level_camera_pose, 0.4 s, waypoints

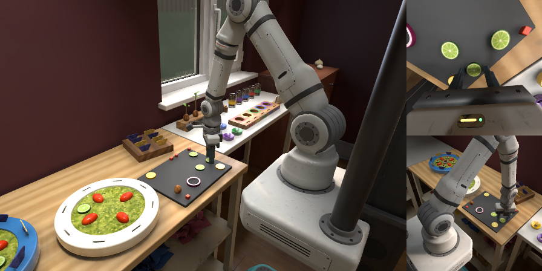R 45 575 926, 1 100 -1, -18 1 98, 46. Base. Camera 1406, 1 45 89, 100 -3 0
R511644481501600499482501598046 B500500500

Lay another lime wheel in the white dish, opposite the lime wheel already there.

R511645481500600500482500598046
